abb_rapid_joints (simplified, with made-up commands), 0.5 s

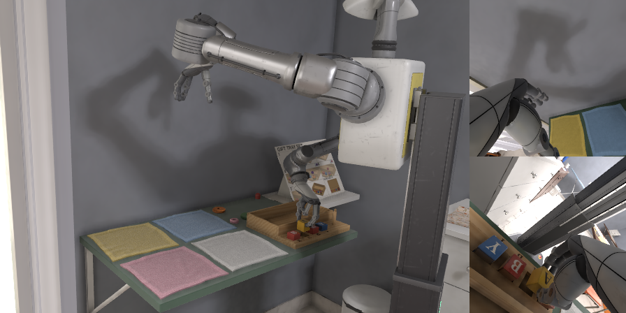R joints 19 61 -56 123 86 -74 -111, 325 -250 78, 12 21 -97, -93 37 -3, 31, tips 15 26 134, 26 73 135, 7 73 135, -11 47 60. L joints 98 37 -68 83 -112 85 -114, 675 -17 528, 0 0 -100, -100 0 0, 104, tips 9 10 133, 25 -112 135, 6 -113 135, -11 -113 131. Torso joints 888. Base. Camera -195 1266 669, 47 -86 -22, -87 -49 4
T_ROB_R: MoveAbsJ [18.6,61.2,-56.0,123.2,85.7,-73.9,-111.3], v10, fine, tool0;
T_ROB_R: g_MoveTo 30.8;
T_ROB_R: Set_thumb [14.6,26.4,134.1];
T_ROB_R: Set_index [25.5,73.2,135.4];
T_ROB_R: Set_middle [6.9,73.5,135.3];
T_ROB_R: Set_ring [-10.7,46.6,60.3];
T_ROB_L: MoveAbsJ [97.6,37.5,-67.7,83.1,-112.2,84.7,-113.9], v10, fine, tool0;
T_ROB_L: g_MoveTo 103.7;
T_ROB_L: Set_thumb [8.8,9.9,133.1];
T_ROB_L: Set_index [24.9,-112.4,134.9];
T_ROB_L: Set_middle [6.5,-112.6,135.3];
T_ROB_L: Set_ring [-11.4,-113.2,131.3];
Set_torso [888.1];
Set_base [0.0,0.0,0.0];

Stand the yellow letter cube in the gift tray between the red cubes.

T_ROB_R: MoveAbsJ [18.3,60.0,-56.9,121.4,84.3,-73.5,-112.2], v30, fine, tool0;
T_ROB_R: g_MoveTo 16.0;
T_ROB_R: Set_thumb [12.6,46.4,129.1];
T_ROB_R: Set_index [24.7,62.8,132.5];
T_ROB_R: Set_middle [6.5,64.2,132.3];
T_ROB_R: Set_ring [-10.7,46.7,60.4];
Set_base [-0.2,0.0,0.0];
